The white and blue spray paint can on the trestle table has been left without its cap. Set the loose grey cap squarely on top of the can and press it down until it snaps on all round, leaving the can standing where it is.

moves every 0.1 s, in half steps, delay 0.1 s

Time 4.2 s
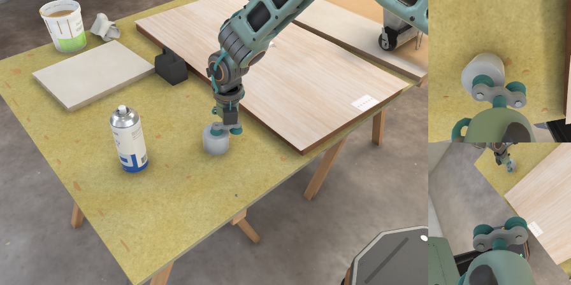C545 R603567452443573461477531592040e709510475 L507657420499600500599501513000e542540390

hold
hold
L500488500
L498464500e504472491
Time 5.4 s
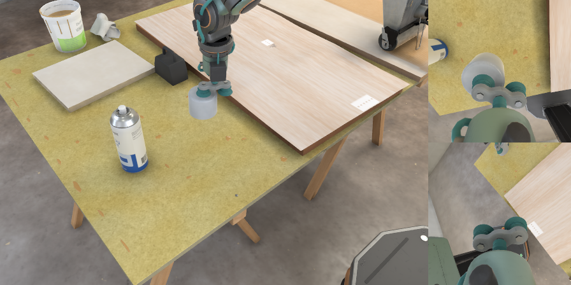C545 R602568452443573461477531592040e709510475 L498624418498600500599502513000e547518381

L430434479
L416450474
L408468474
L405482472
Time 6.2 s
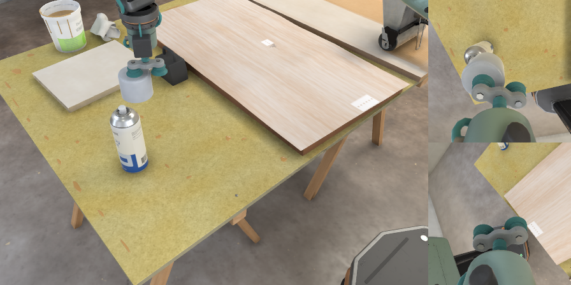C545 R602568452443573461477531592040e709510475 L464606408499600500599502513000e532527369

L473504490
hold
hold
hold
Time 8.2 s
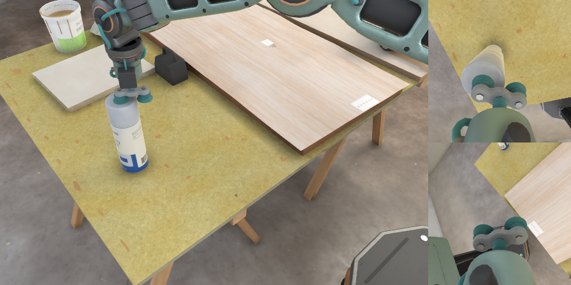C545 R603567451443573461477531592040e709510475 L457621407498600500599502513000e525543369

hold
L502514498
L502500498
L500494500
L502490500
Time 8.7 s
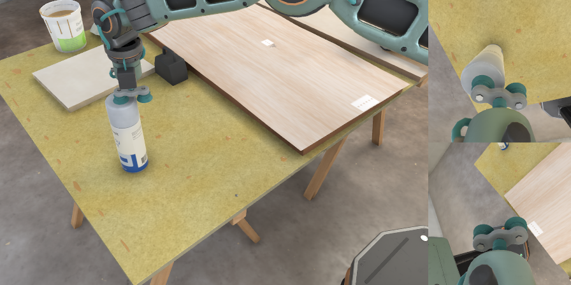C545 R602568452443573461477531592040e709510475 L457621407499600500599501513000e525542369

L502488500
hold
hold
hold
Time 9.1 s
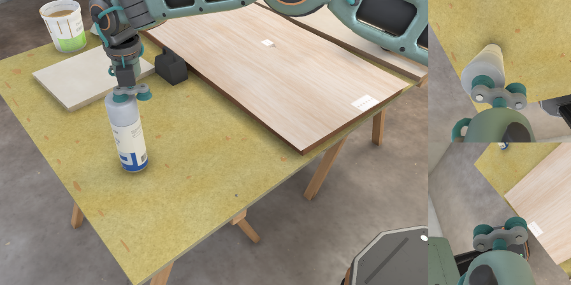C545 R602567452443573461477531592040e709510475 L457620407500600500599500513000e525542369

hold
L504504499
L504508499
L502506500
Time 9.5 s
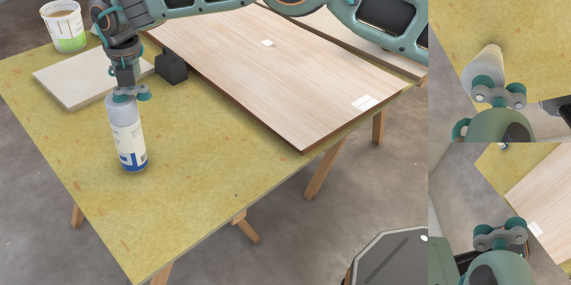C545 R602568452443573461477531592040e709510475 L457621407500600500599500513000e525542369

hold
hold
L502500498502500500530
L502494498
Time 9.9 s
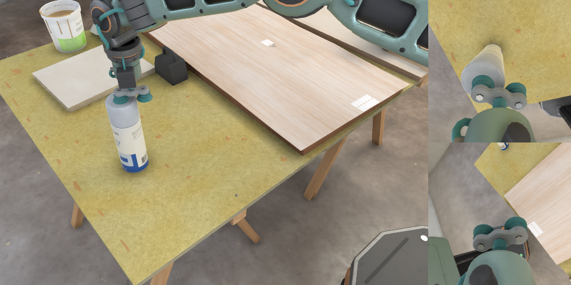C545 R602568452443573461477531592040e709510475 L457621407498600500599502513000e526542369

L502480500
L500464500502502498500
L502458500507502511500
L506456499514500526500e533416501
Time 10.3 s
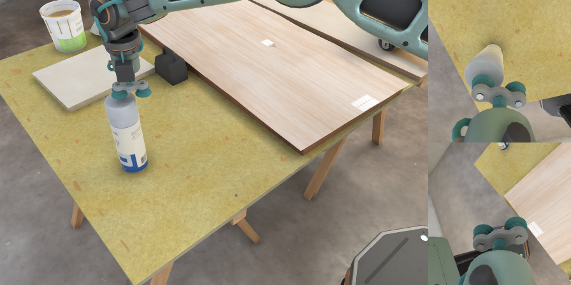C545 R602568452444573461477531592040e709510475 L457616407495600502599504512040e527535368

L509452496520498532500e547404500
L513452493520500532500
L516454490518500533500
L518458490518500533500
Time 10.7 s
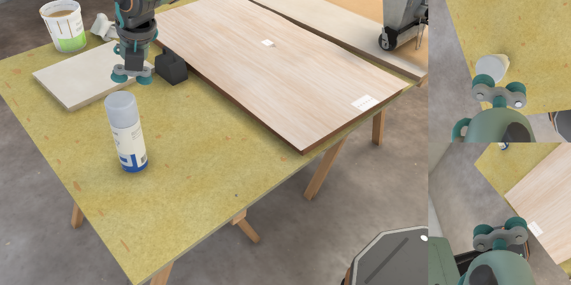C545 R603568452443573461477531592040e709510475 L459606406474595515596524514040e535520368

L522460489518500533500
L524462486518500533500
L524468486517500529500
L520476489514500524500
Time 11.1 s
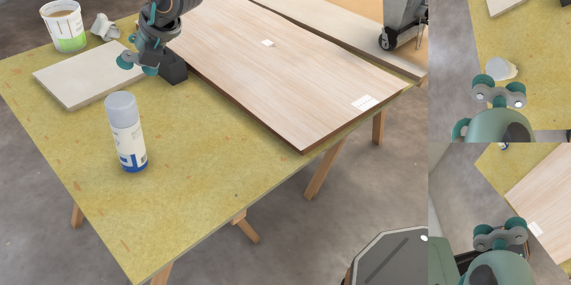C545 R603568452443573461477531592040e709510475 L464598403452583527588545519040e545506366

L511486493507498513500
hold
L500500502500500500500
hold
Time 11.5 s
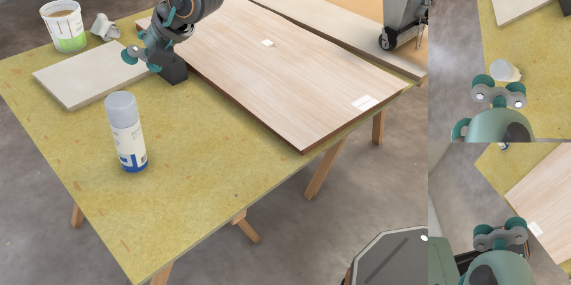C545 R602568452443573461477531592040e709510475 L466595402445578530583551522040e549501364

L500500500
hold
hold
hold
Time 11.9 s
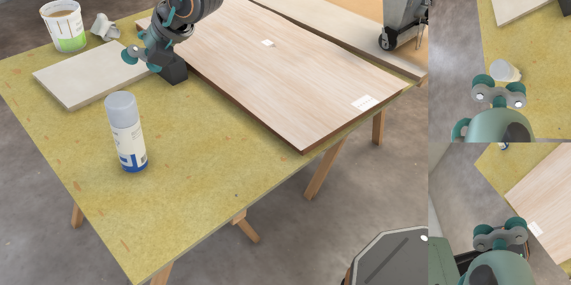C545 R602568452443573461477531592040e709510475 L466595402445578530583551521040e549501364

hold
hold
hold
hold
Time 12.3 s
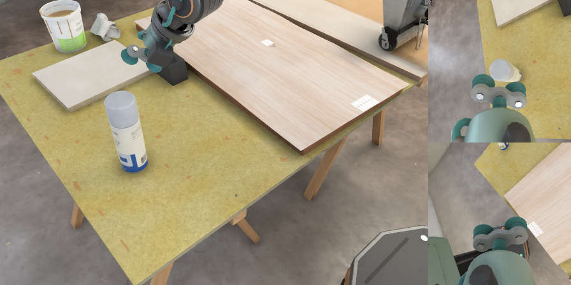C545 R602568452443573461477531592040e709510475 L466595402445578530583551521040e549501364

done
